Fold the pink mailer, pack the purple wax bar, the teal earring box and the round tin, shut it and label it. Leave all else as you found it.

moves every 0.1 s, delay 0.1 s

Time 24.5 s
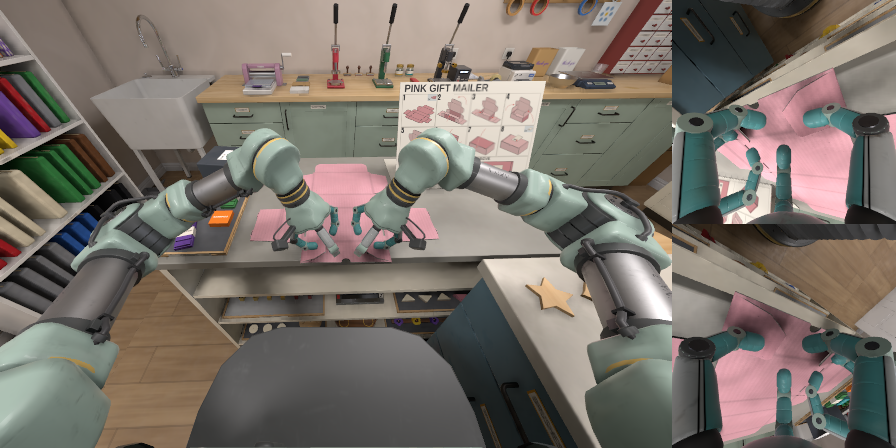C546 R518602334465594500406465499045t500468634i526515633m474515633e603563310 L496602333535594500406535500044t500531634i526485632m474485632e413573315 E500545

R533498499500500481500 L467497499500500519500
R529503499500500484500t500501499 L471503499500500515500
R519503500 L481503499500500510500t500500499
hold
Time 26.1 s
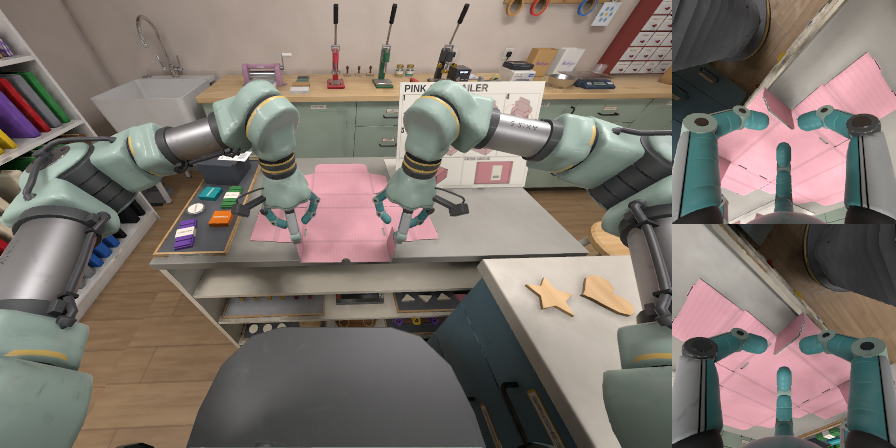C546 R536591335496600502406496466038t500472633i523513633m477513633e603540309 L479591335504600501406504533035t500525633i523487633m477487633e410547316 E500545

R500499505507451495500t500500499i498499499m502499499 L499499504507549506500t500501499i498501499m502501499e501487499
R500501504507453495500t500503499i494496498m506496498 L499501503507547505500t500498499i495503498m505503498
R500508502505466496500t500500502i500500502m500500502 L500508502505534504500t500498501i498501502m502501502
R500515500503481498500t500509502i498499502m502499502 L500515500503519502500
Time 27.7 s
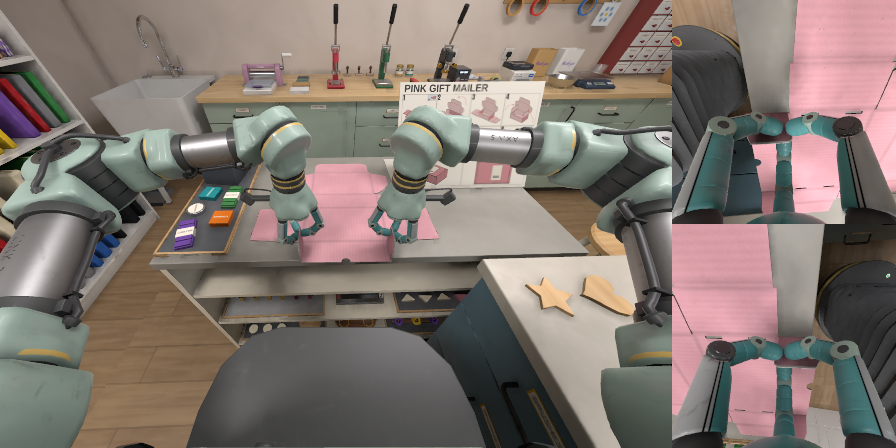C546 R534599338500600504450503413004t500489633i508504634m491506634e600540311 L480599338500600504450497587005t500511633i510495633m491495634e413546317 E500545

R500502507475500500500t500512493i486493487m516491488 L499502507475500500500t500487491i481509483m518511483
R499501508476500500500t500515490i483492482m520488483 L500502507475500499500i483506486
R499501509477500500500 L500501508477500499500i484504488m517513483
R499502510480500500500t500512491 L500502509480500499500m517514483
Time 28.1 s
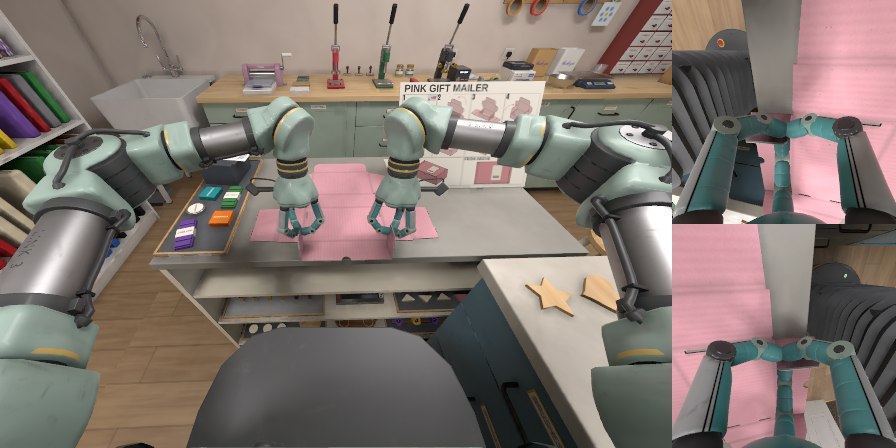C546 R534599339500597477450480416001t500491631i506501632m491506632e593540314 L480599339500597477450520584001t500509630i507500630m493493632e418546319 E500545

R500503511483500500500 L500503511483501500500i484503488
R500503511486500500500 L500503511486501500500
R500503508491500500500 L500503509491501500500m516515482
R500503505 L500503505495500500500
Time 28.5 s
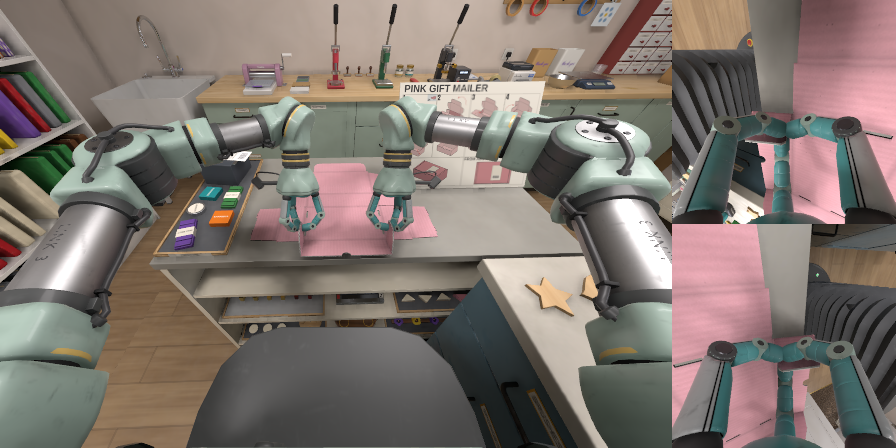C546 R534599342499590457450462422001t500492631i506501631m491507632e585540318 L480599342501590457450538578001t500509630i507499630m493493632e426545322 E500545

hold
Lt500490493i483502488m516516482
hold
hold
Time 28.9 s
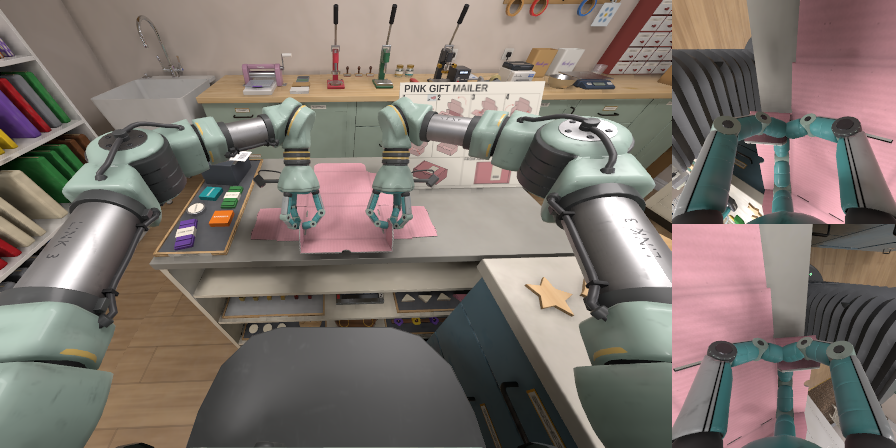C545 R534599343499588453450459424001t500492631i506501631m491507632e582540319 L480599343501588453450541576001t500509630i507499630m493493632e429545322 E500545

R500503505500499500500 L499503503i483501489m515517482
R500504510500498500500 L499504507501499500500
R500506514502498499500 L499505511502499500500
R500508514505498499500 L498507513504499500500t500490492i483500489m515518481
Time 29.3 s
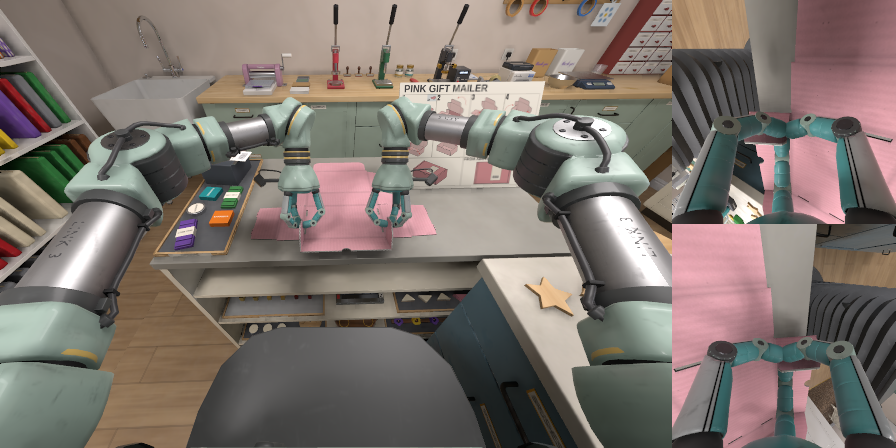C545 R534599345499588453451459423001t500492631i506501631m491507632e581540320 L480599345501588453449541576001t500508631i507499630m493493632e430545322 E500545

R500511514508499499500 L498510513508500501500
R500514514510499500500 L499513513511500501500i483499489m514517482
R500516513512500500500t500510493i484492485 L499515512512500501500i482499489
R500519512513500500500 L499517511512500501500m515516483
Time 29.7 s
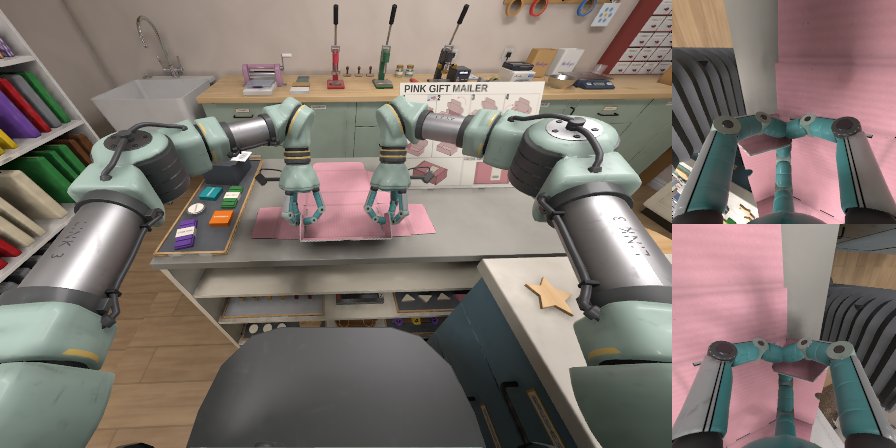C545 R534601350500592460452465420001t500492630i506502631m492508632e579540320 L480602349501592460449535579001t500508630i507499630m492495631e430545323 E500545

R500520509512500500500 L499519509512500500500i483498490
R501519506511500500500t500508495i487494489m515488488 L499518506511500500500t500492494i488505490m515507489
R501512502509500500500t500503498i495498496m505495496 L499509503509500500500t500497498i495502497m506502497
R501503499507500500500t500499500i501500500m499500500 L499500500507500500500t500501500i501500500m500499500
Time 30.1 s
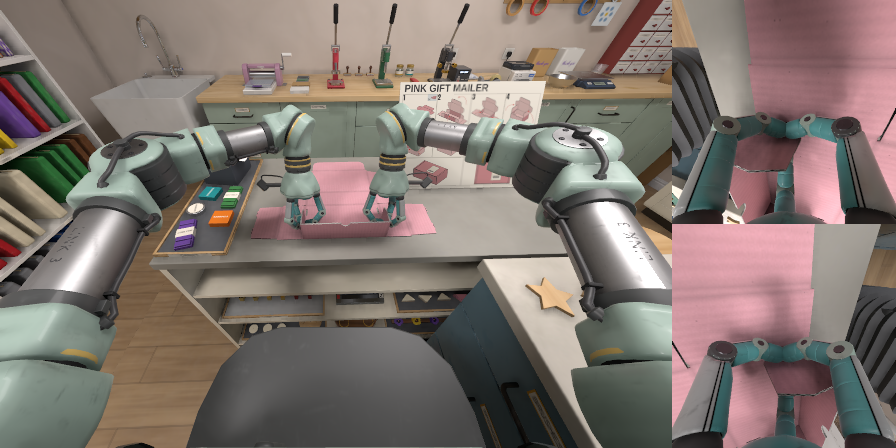C546 R534607353500596471452475416001t500492631i506501631m492508632e582543319 L480607352501596471449525582001t500508630i507499630m491497631e428548322 E500545

R501497498505500500500t500498500i502501500m498501500 L499494498505500500500t500502500i502499500m499499500
R501492498504501500500t500496500i503502500m497502500 L499490497505500501500t500504500i503499500m498498500
R501478500506505499500t500496500i503502500m497502500 L499478500506495501500t500504500i504498500m497498500
R500463503508509498500t500488501i512508500m490505500 L499464502508491502500t500513502i512492501m490493500
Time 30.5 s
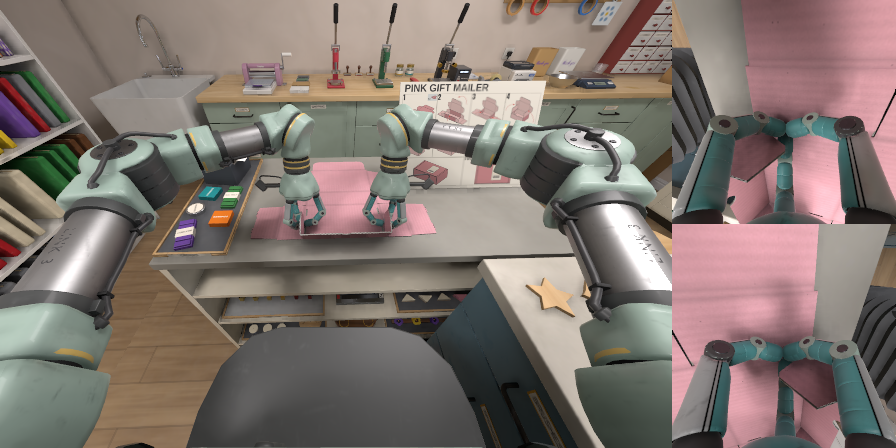C546 R534606353500597477451480415006t500489631i508503631m489509632e585543318 L480606352501597477448520583006t500512631i509498631m489495632e425548321 E500545

R501453506510513498500t500482501i517511501m485507500 L498453506510487502500t500518503i516488502m485491501
R504453507510516498500t500485501i515510501m487505500 L495453508510484503500t500515502i514489502m488492501
R511467507508527499500t500491501 L489466509508473501500m492495501
R520482507506538501500 L481482508505462499500
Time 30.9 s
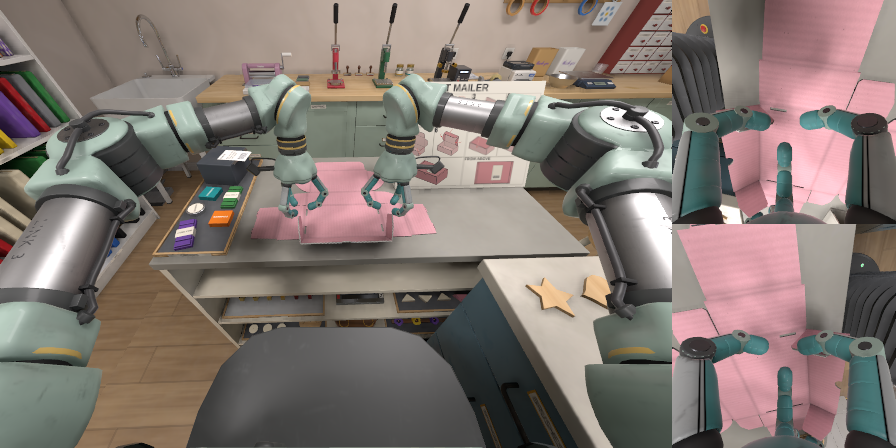C546 R535593356499599487439489422039t500472632i523513632m476515632e587535316 L479593355501599487436510576039t500529633i524487632m476487633e423540320 E500545

R530496505503547504500 L471496505503453496500e464520490
R537502503502550505500i501501500 L463503502502450495500t500500499i501499500
R541505502502551505500 L458505499502449495500
R541507500502549504500 L457507497502451495500
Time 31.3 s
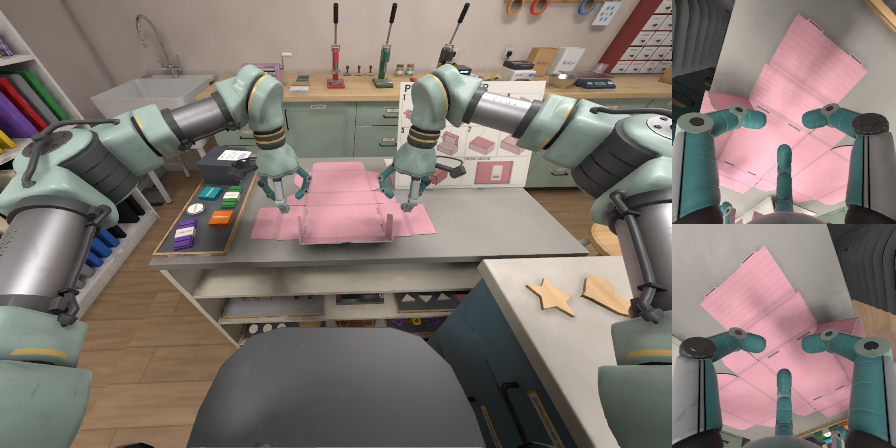C546 R544591358491599494409489461044t500470633i526515632m474515632e597537312 L470591357509599494407511536044t500530633i526485633m474485633e413543316 E500545

R538512500502536503500 L460512497502464497500
R535519500 L465519497501479499500
R531528500500508500500 L469528498500492501500
R528533500500502499500 L472533499
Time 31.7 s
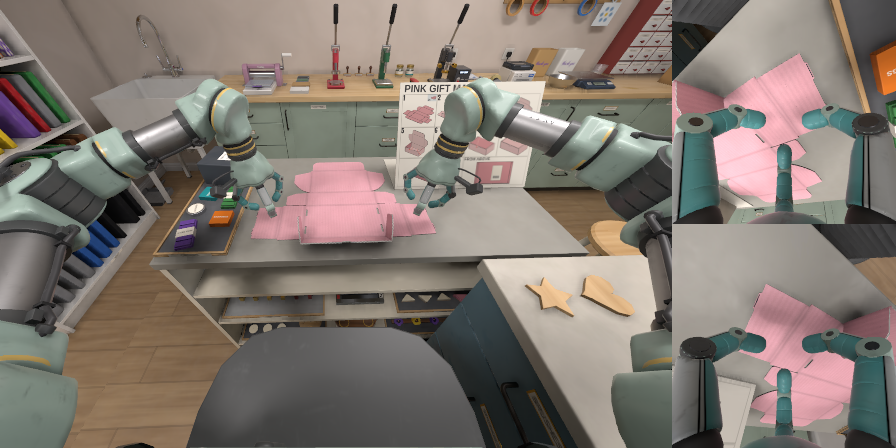C546 R556596359486599500401486497044t500470633i526515633m474515632e609543306 L458596357514599500401514499044t500530632i526485633m474485633e399551311 E500545

R519526499 L480526499
R511514498500500499500 L489514498
L496504498
R501500498
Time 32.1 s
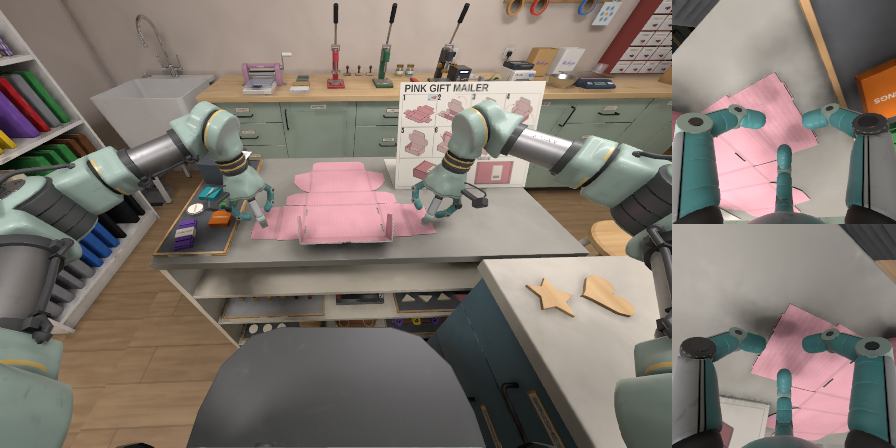C546 R562604358487599500401487498044t500470633i526515633m474515632e613548303 L451604356513599500401513499044t500530632i526485633m474485633e394556307 E500545

hold
hold
R499505503 L501505500
R498511506500499500500 L501511501500499500500
R497513507 L501514502
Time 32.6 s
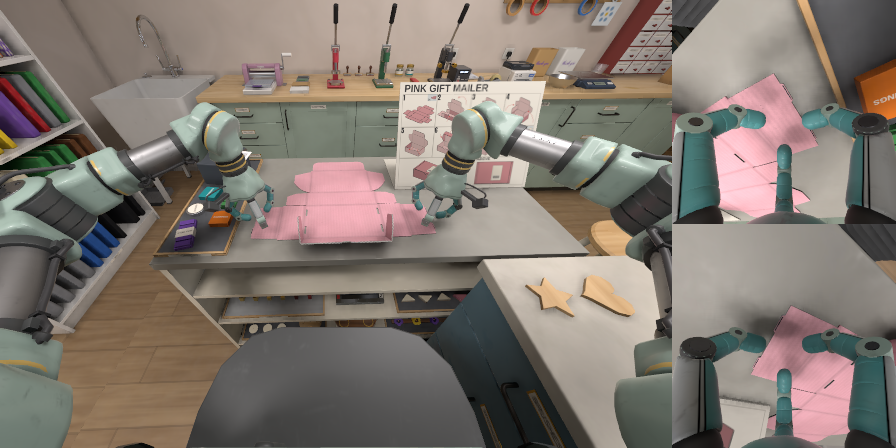C546 R562604359488599500401488498044t500470633i526515633m474515632e613548303 L451604357513599500401513499044t500530632i526485633m474485633e394556307 E500545

R496511506 L502512502
R495507504501499500500 L504507502500499500500
R494503501 L506502500
R494501498 L507500499
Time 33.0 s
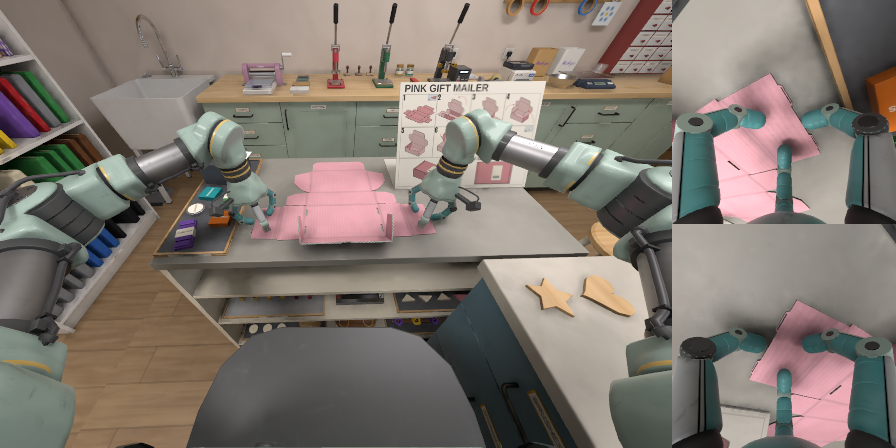C546 R561608361488599500401488497044t500470632i526515633m474515632e611550304 L452608357513599500401513498044t500530632i526485633m474485633e395559307 E500545

R494500495500500500500 L506500497
R495500492 L505500496500501500500
R496500489499501500500t500500501 L503500494t500500501
R498501487 L503500493500502500500t500499501
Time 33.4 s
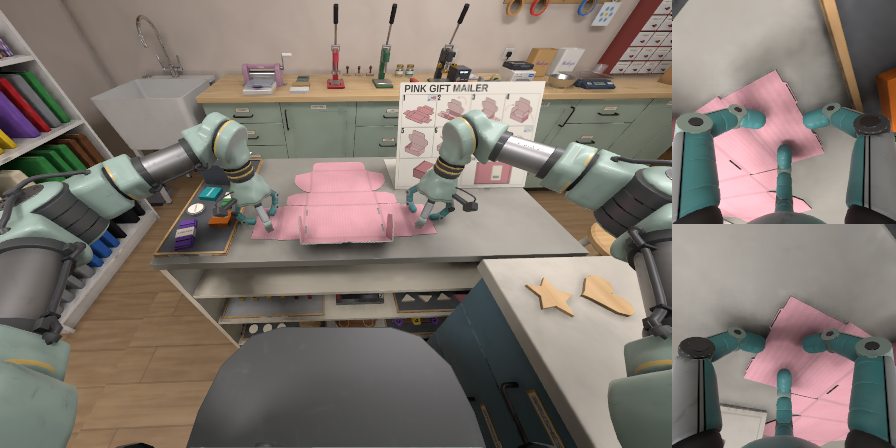C546 R560608361488599500401488497045t500469632i526515633m474515632e611551305 L454608357512599500401512497045t500531632i526485633m474485633e396559308 E500545

R499501487500502501500 L502501492t500498501
R499501488 L502501493t500497501
R499501491t500503500 L501501494500501499500
R498499494499501505500 L501499495500501495500
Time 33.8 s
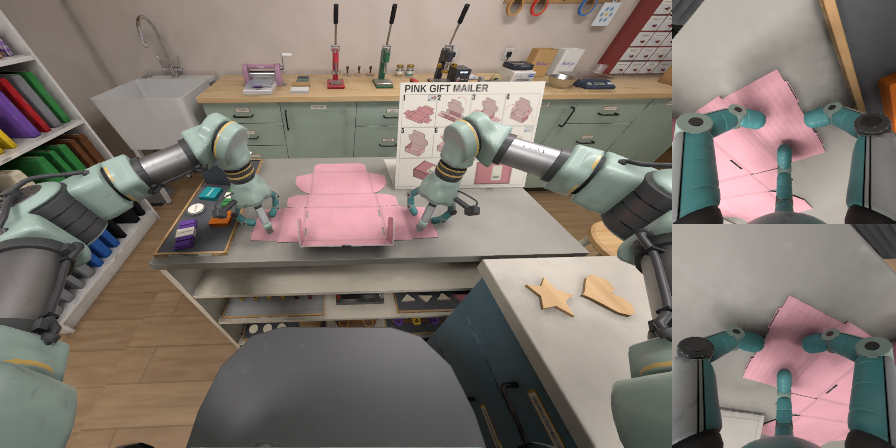C546 R560608358488599501401488498046t500468633i526515633m474515632e613551303 L454608356512599500401512499046t500532633i526485633m474485633e396559308 E500545

R498496496499500510500 L501496497500501490500t500496500
R499494497499500514500t500504500 L501494497500500486500
R499492497500500516500 L501492498500500484500
R499490497500500518500t500505499 L501490498500500481500t500495499
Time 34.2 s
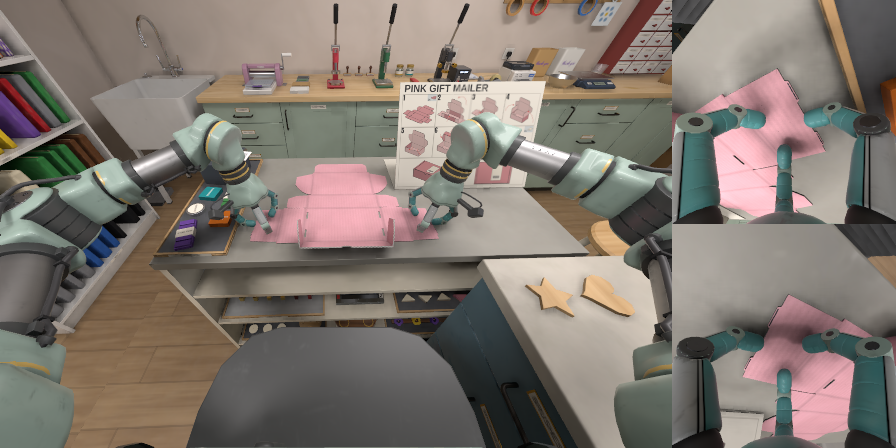C546 R560607356481598500402481499046t500467633i526515633m474515632e616552301 L454607355519598501402519500046t500532634i526485633m474485633e393560306 E500545

R498488498500500520500t500506498 L501488498500500480500t500494498
R498484498500500521500 L502484498501500479500t500493497
R496481499500500520500t500508497 L504481498501500480500t500492497
R492478498500500515500 L508479499500501485500t500491496
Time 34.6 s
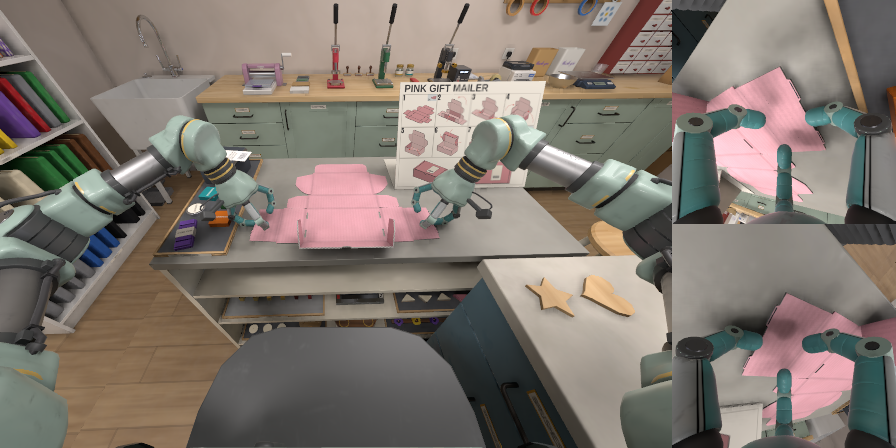C546 R560604356462592500408462499047t500466635i526515633m474515632e620556296 L454604355539592501408539499047t500534635i526485633m474485633e388565301 E500545

R487478498t500510496 L512478499500501491500t500489496
R483479498t500511496 L516480499t500489496
R480483498t500510497 L519483499t500490497
R480488498t500508499 L519488499
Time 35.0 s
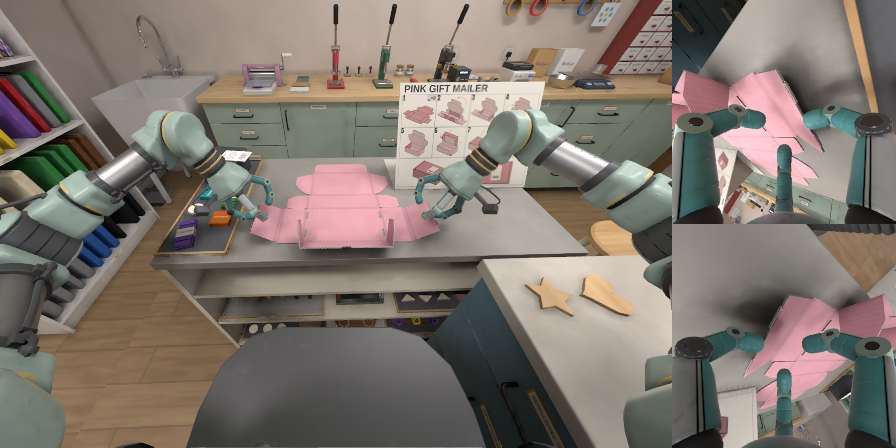C546 R558597357451587501413451500044t500470631i526515633m474515632e622556296 L456597356549587501413549499044t500529631i526485633m474485633e386565301 E500545

R484492498t500503501 L515492499t500498501
R496498498500499499500t500500503 L503497498500500501500t500501503
R509503499500499496500t500497504 L491503498500500504500t500503504
R519509499500500491500t500495505 L481509498500500509500t500505504
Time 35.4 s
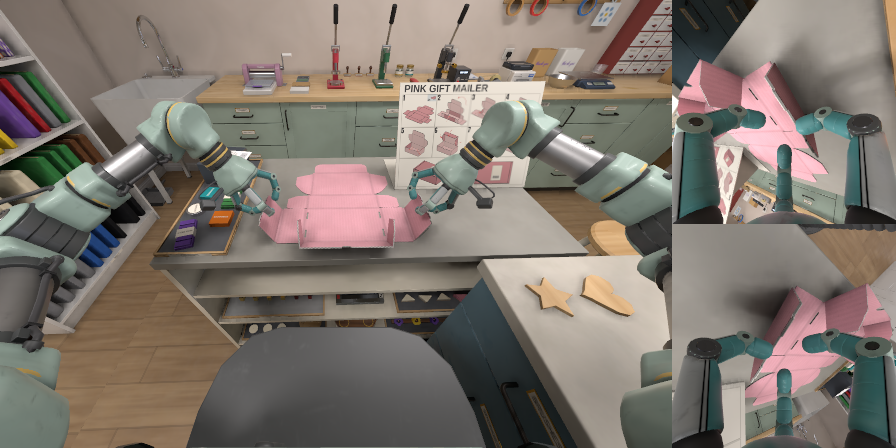C546 R554594356451587500413451499039t500478628i526515633m474515632e620555297 L460594355550587501413550499039t500523628i526485633m474485633e389564303 E500545

R523511500500500487500t500494505 L476511499500500513500t500505504
R521507504500500485500t500494504 L478506503500500515500t500505503
R515499510500500486500t500496500 L484499510500500514500t500503501
R498495524500500488500t500498499 L500495525500500512500
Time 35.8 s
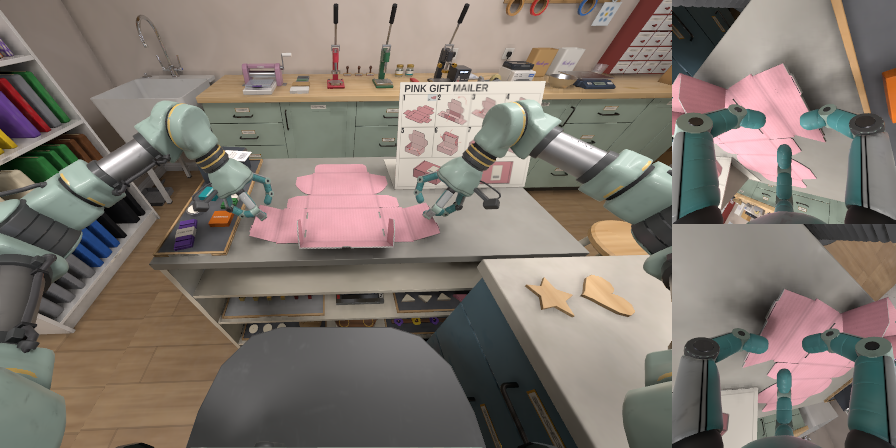C546 R560597356461592500408461499043t500472634i526515633m474515632e620553297 L453597355539592501408539499043t500528633i526485633m474485633e388561302 E500545

R480495538500500490500 L516495540500500510500t500501499
R464497549500500491500 L533496551500500509500
R456500552501500492500 L543500553500500508500
R457513540501500492500 L543513540501500508500
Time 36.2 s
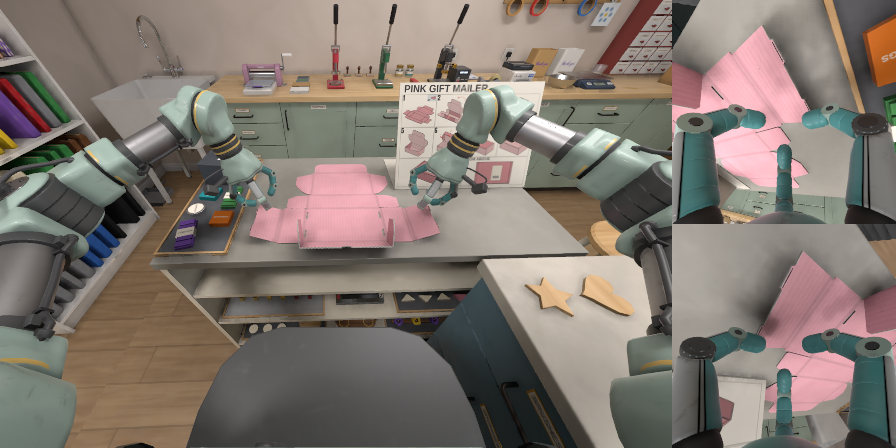C546 R557596367472596499404472499044t500470633i526515633m474515632e608548307 L456596366528596500404528499044t500530633i526485633m474485633e399554311 E500545

R464524523501500493500 L537525523501500507500
R476524509 L524524509
hold
hold
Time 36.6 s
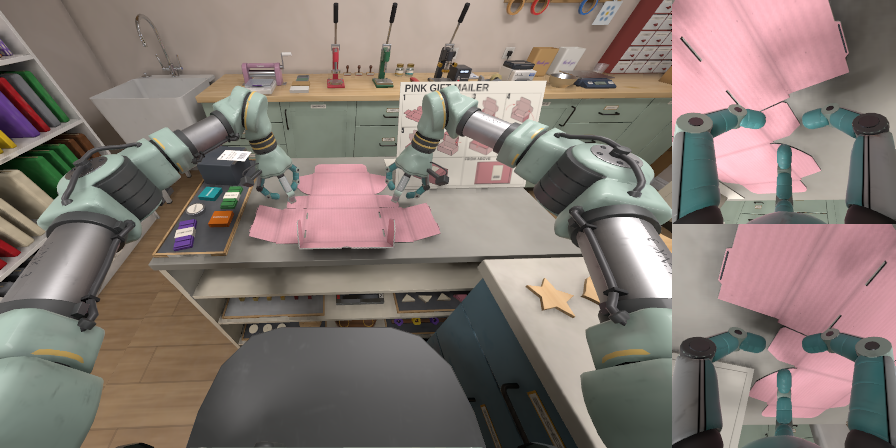C546 R545602377480598499402480499044t500470633i526515633m474515632e592548315 L468602376520598500402520499044t500530633i526485633m474485633e417554318 E500545

L501501498
hold
hold
R500504499 L501505499
